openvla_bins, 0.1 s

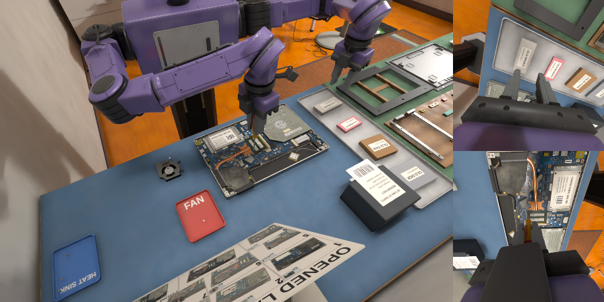R 79 -65 630, 4 62 78, -59 -61 52, 16. L 365 -217 750, 4 62 79, 64 59 -49, 34. Base. Camera 1390, -4 -62 -78

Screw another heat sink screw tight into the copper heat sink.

128 128 128 128 128 128 1 128 128 128 128 128 128 93 128 128 128
